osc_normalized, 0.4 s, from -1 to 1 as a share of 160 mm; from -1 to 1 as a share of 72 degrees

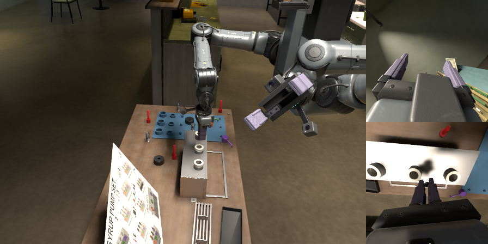R 391 -86 961, 0 0 -100, 5 -100 0, 12. L 434 585 1490, 64 74 22, 55 -25 -80, 94. Base. Camera 671 1030 1748, -14 -84 -53, -99 15 3

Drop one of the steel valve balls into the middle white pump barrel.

[0.094, 0.177, -0.069, 0.000, 0.000, 0.000, 0.81, 0.000, 0.000, 0.000, 0.000, 0.000, 0.000, -1.00, 0.000, 0.000, 0.000]
